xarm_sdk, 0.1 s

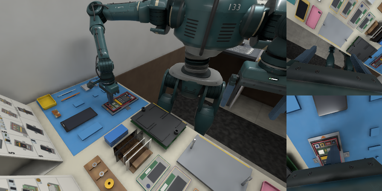R 297 -379 30, 0 0 -100, -35 -94 1, 0. L 386 158 272, 0 0 -100, 0 -100 0, 110. Base. Camera 763 -2 532, -73 -29 -62, -40 92 3
right.set_servo_cartesian([296.6, -379.2, 29.6, 179.7, 0.1, -20.6])
right.set_gripper_position(0)
left.set_servo_cartesian([385.7, 157.7, 272.5, 180.0, -0.1, 0.0])
left.set_gripper_position(850)
base.move(0.0, 0.0, 0.0)

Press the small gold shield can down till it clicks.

right.set_servo_cartesian([296.6, -379.3, 35.6, 179.8, 0.1, -20.6])
right.set_gripper_position(2)
left.set_servo_cartesian([385.8, 157.5, 272.0, 180.0, 0.0, 0.0])
base.move(-0.1, 0.0, 0.0)
